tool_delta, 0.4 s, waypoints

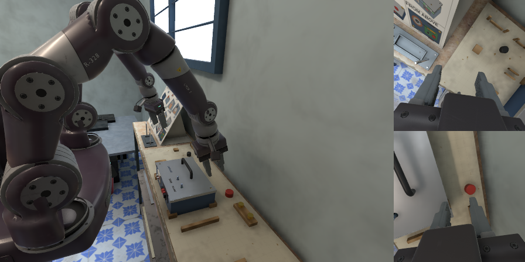R 77 357 553, 25 95 21, 90 -31 31, 35. L -165 329 887, 21 95 23, 73 1 -69, 60. Base. Camera 1336, 2 38 93, 100 -5 0

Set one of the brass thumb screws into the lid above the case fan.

R423542561526488500500 L500500500500500500500
